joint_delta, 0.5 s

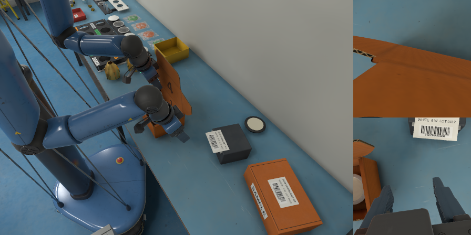R joints -8 -14 122 7 -84 -16, 428 -143 942, 39 17 -91, 41 -91 1, 64. L joints -31 -18 122 -17 -94 55, 356 127 918, 30 16 -94, 45 -89 -1, 39. Torso joints 776. Base. Camera 373 -604 1578, 6 63 -77, 100 -9 0

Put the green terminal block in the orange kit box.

R499500501500500501492 L499530309504664531497 B500500500
